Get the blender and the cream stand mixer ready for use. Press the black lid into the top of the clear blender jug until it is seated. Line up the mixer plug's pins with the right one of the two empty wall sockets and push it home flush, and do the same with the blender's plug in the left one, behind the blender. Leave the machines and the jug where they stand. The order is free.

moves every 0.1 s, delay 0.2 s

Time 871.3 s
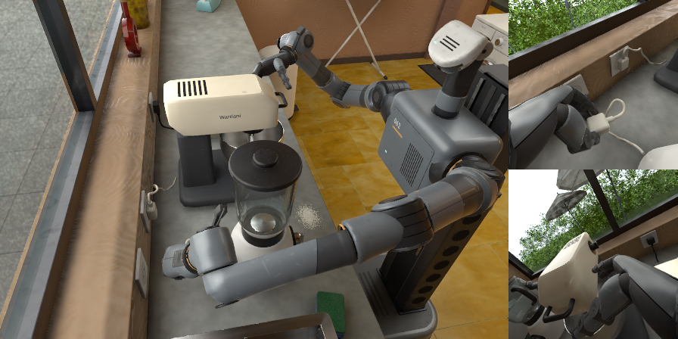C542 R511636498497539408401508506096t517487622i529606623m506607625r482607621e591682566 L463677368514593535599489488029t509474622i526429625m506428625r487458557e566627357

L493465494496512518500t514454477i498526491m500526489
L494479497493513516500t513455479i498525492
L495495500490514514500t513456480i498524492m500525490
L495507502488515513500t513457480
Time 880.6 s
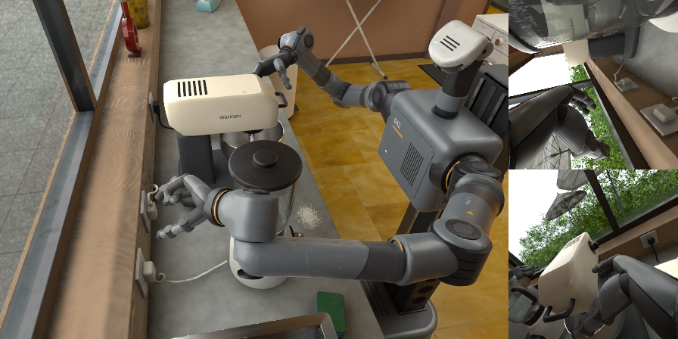C542 R511636499497539408401508506096t517487622i529606623m506607625r482607621e591682566 L456631366413549491513505401068t517496624i527411625m506411625r487460566e583625340

hold
hold
hold
hold
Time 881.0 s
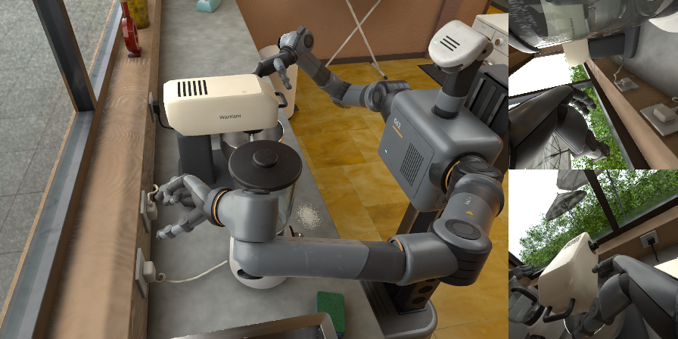C542 R511636499497539408401508506096t517487622i529606623m506607625r482607621e591682566 L456631366413549491513505401068t517496624i527411625m506411625r487460566e583625340

done
